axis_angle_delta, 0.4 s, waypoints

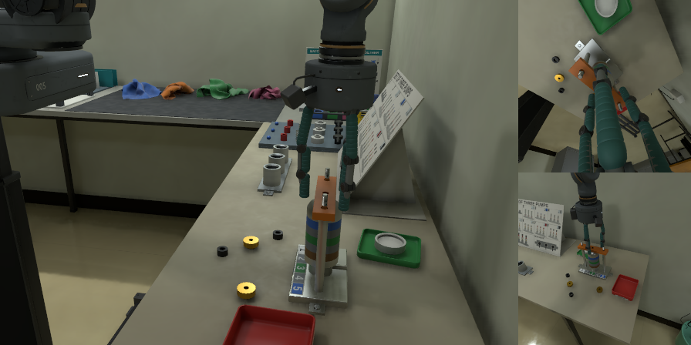R 658 -53 158, 0 0 -100, 100 0 0, 66. Base. Camera 658 -694 429, -17 92 -36, 98 18 1

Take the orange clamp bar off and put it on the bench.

position: 0.0 0.0 0.0; rotation: -0.04 -0.99 0.16 0.1; gripper: 4.3
base: 0.0 0.0 0.0
